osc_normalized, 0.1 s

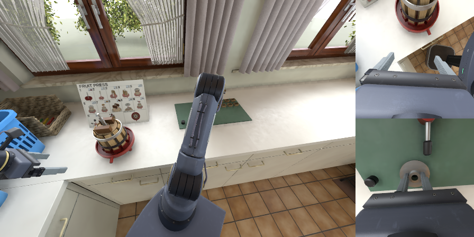R 189 -673 28, 0 0 -100, -77 -64 0, 31. L 523 12 217, 3 -42 -91, -100 -8 0, 110. Base. Head -59 46. Camera 14 -71 664, 36 -59 -72, -86 -52 0

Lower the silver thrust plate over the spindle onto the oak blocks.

[0.000, -0.001, 0.043, 0.000, 0.000, 0.000, 1.00, 0.000, 0.000, 0.000, 0.000, 0.000, 0.000, -1.00, 0.000, 0.000, 0.000, 0.000, 0.000]
